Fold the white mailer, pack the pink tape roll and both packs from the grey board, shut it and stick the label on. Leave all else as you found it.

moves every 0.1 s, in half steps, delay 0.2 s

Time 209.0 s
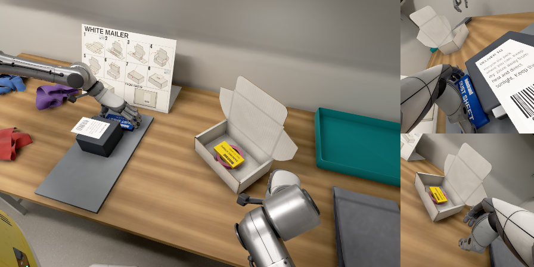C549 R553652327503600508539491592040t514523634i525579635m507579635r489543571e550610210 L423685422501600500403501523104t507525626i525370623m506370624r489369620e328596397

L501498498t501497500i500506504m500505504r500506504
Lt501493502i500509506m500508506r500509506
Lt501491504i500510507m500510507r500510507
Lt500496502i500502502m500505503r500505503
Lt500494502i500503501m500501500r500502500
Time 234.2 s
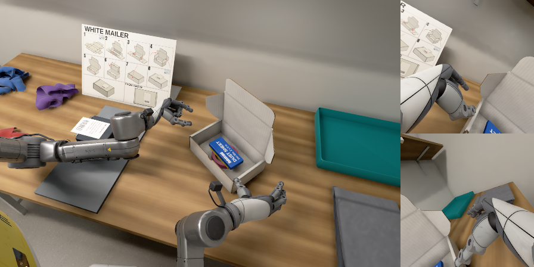C549 R547657340525546586597493476104t509490633i525613635m506613635r489613631e496671224 L495658406589545504500507400026t514478634i516417637m507453580r489456571e367663367

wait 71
Rm500499500
Ri497500500m499484499r499491501
Ri494500500m499451483r499460495
Ri493500500m500443462r500435467
Ri495500500m501459451r501446447
Rm502484465r502475453
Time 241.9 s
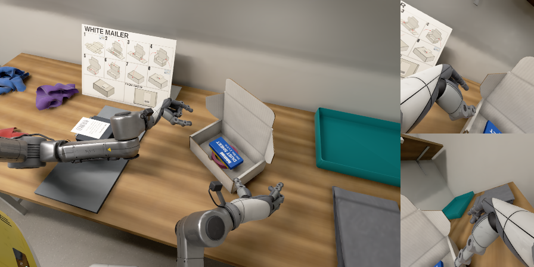C549 R547657340525546586597493476088t509490633i520612635m505575625r488583629e496671224 L495658406589545504500507400026t514478634i516417637m507453580r489456571e367663367

Ri499500500m501496484
Rm500499495r501499493
Rr500501495
hold
hold
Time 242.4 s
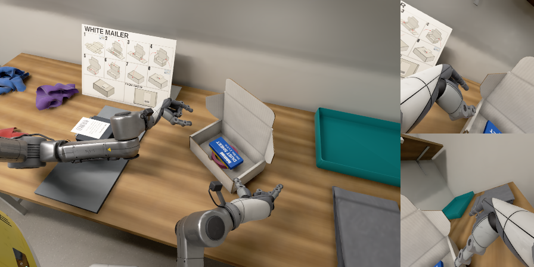C549 R547657340525546586597493476074t509490633i517612634m507547581r490542575e496671224 L495658406589545504500507400026t514478634i516417637m507453580r489456571e367663367

hold
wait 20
R516470512496488502500t501503501i500499500 L509470517498510503500t501498501i500502500
R534444526495476504500t501507501i500496501e582460510 L519442536496520507500e505434593
R540434534494470506500t502510501i500493501 L528434544495526509500t500498500e507414605
R540436534493470505500t502510500i500491501 L529438542495526509500e510410595
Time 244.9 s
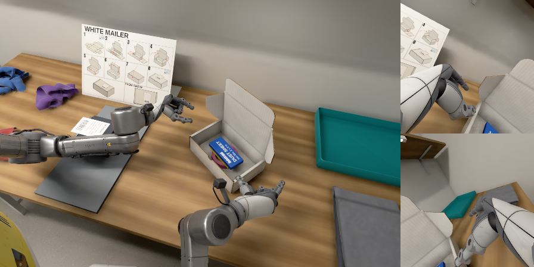C549 R549653342519547586598494482072t509491633i517611635m507547580r489543572e499670224 L496653409589547499495506400025t514477634i516418637m507453580r489456572e368661370

R538440531493472505500t502510500i500490500 L530440536496524507500e515414582
R533450528495474504500t502509500i500490500 L530448528497520505500e520422566
R524466518496482502500t502510500i500490500 L521466519500514504500e516444544
R514480508497492501500t502510500i500490500 L510482510e510470522
R503490502t502510500i500490500 L501490503499502502500e507488508
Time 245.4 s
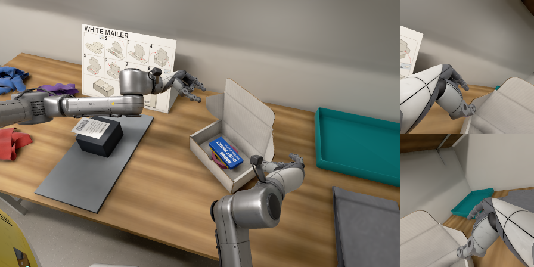C549 R559639351495552585600498507047t512508634i517596636m507547580r489543572e523654227 L505639418583551479474502403023t514475634i516419637m507453580r489456572e371639394

Rt502510500i500490500 L498494499
Rt501508500i499489500
Rt501506500i499495500
Rt500501500i500496500
Rt500501500
